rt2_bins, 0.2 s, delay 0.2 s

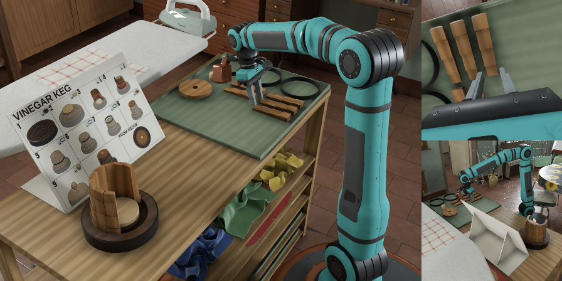R 585 -251 50, -27 -2 -96, -6 100 0, 35. Camera -172 965 938, 49 -63 -60, -79 -62 0

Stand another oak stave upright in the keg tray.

0 128 129 122 128 128 128 173
